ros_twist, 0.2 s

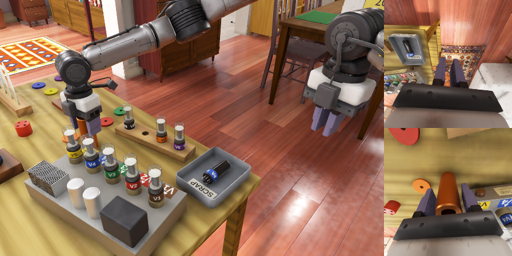R 567 -586 70, 0 1 -100, -19 98 1, 54. L 342 -42 222, 0 0 -100, 16 99 0, 14. Base. Camera 850 70 519, -61 -55 -57, -68 73 2

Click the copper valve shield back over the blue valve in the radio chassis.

right_twist: {linear: {x: 0.000, y: 0.000, z: 0.000}, angular: {x: -0.03, y: -0.02, z: 0.00}}
right_gripper: {position: 0.033}
left_twist: {linear: {x: 0.000, y: 0.000, z: 0.000}, angular: {x: 0.00, y: 0.00, z: 0.00}}
left_gripper: {position: 0.014}
cmd_vel: {linear: {x: 0.000, y: 0.000}, angular: {z: 0.00}}
